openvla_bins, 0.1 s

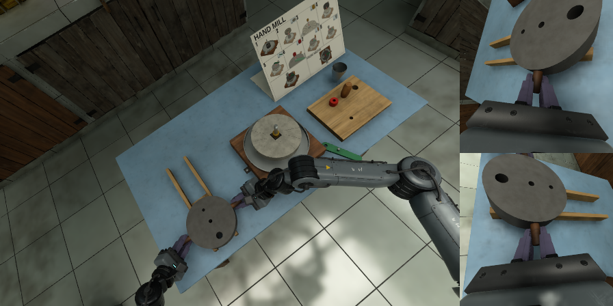R 27 179 817, -62 45 64, -58 -81 0, 18. L -157 312 794, 29 -44 85, 55 80 22, 18. Base. Camera 867, -18 -40 -90

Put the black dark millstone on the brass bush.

126 123 117 128 128 128 0 126 123 117 128 128 128 0 128 128 128
